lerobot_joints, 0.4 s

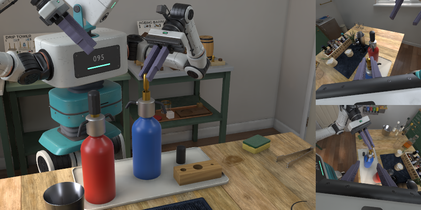R joints 144 63 -85 112 -50 85 13, 356 -162 440, 42 51 -75, 78 -63 0, 66. L joints 80 19 -36 98 -91 90 -4, 469 -39 349, 17 -75 -64, -97 -22 0, 17. Torso joints 395. Base. Camera 1322 -760 700, -69 62 -37, 67 74 0
{"right_j1.pos": 144.1, "right_j2.pos": 62.6, "right_j3.pos": -85.5, "right_j4.pos": 111.6, "right_j5.pos": -50.5, "right_j6.pos": 84.7, "right_j7.pos": 12.8, "right_grip.pos": 52, "left_j1.pos": 79.9, "left_j2.pos": 18.9, "left_j3.pos": -36.3, "left_j4.pos": 97.9, "left_j5.pos": -91.3, "left_j6.pos": 90.3, "left_j7.pos": -3.6, "left_grip.pos": 13, "t1.pos": 394.6, "forward.pos": 0.0, "left.pos": 0.0, "turn_left.pos": 0.0}

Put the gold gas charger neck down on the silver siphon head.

{"right_j1.pos": 144.1, "right_j2.pos": 62.6, "right_j3.pos": -85.5, "right_j4.pos": 111.6, "right_j5.pos": -50.5, "right_j6.pos": 84.7, "right_j7.pos": 12.8, "right_grip.pos": 52, "left_j1.pos": 77.3, "left_j2.pos": 19.8, "left_j3.pos": -36.9, "left_j4.pos": 99.5, "left_j5.pos": -91.9, "left_j6.pos": 89.1, "left_j7.pos": -4.6, "left_grip.pos": 25, "t1.pos": 394.6, "forward.pos": 0.0, "left.pos": 0.0, "turn_left.pos": 0.0}
